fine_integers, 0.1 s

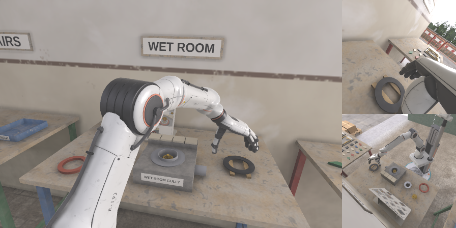R 802 -23 103, 13 0 -99, 71 -70 10, 136, tips 21 -13 174, 30 149 175, 6 152 175, -17 156 170, -39 149 145. Base. Camera 4 -256 548, 76 55 -35, 60 -80 3
80154,-2309,10328,28375,11954,1885,13630,2148,-1277,17402,2986,14905,17536,554,15191,17531,-1738,15606,16954,-3902,14902,14454,0,0,0

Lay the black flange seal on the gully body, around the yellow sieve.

82762,-4733,7792,29114,11380,361,13630,2137,-2130,17207,3008,15436,17328,534,15498,17479,-1747,15541,16914,-4002,15302,14155,-2,3,0
